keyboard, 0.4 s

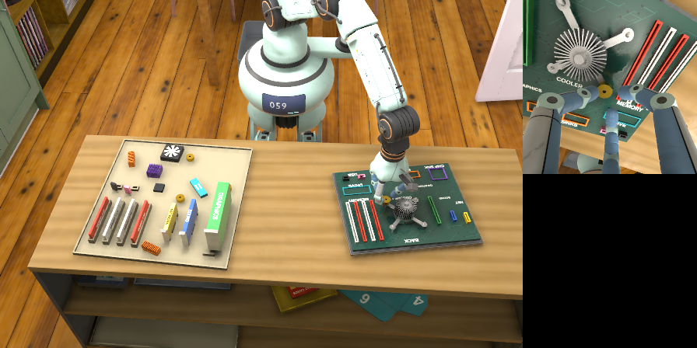R 286 1099 919, 0 100 0, -100 0 5, 30, tips 0 -25 146, 20 9 146, -17 14 146. Base. Camera 1176, -3 74 67, 100 4 0

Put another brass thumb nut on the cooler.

> a80 r25 w7 e2 z5 index -1 1 1 middle -1 -1 1
